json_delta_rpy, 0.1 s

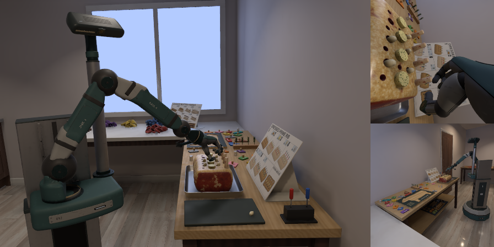R 136 646 174, 34 35 -87, -30 92 25, 14, tips 18 26 106, 17 67 108, 6 43 74. Base. Camera 1061 -60 559, -85 49 -19, 51 86 -3

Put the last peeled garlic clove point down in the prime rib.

{"arm": {"position": {"x": 18.6, "y": -2.9, "z": 0.6}, "rotation": {"roll": -0.3, "pitch": 3.8, "yaw": -4.5}, "grip": 0.15}}
